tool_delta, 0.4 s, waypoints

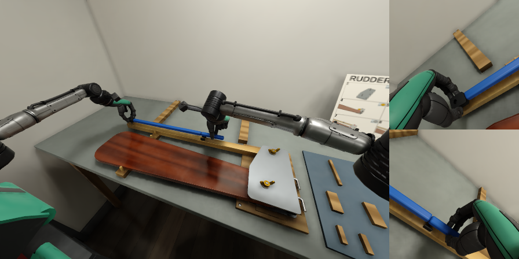R 64 366 421, 0 100 0, 33 0 94, 11, tips 16 32 124, 24 58 125, 6 58 125, -10 42 56, -22 41 51. L -362 368 579, 1 100 0, -34 0 -94, 19, tips 15 -30 124, 23 -64 126, 6 -64 125, -10 -43 56, -22 -42 51. Base. Head 21 31. Camera 443, -3 62 78, 100 5 0

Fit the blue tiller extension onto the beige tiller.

R500499505500500500489t502521493i498490497m499489495r500500500l500500500 L499501506500500500485t502480493i498511496m500510496r500500500l501501501 B500500500
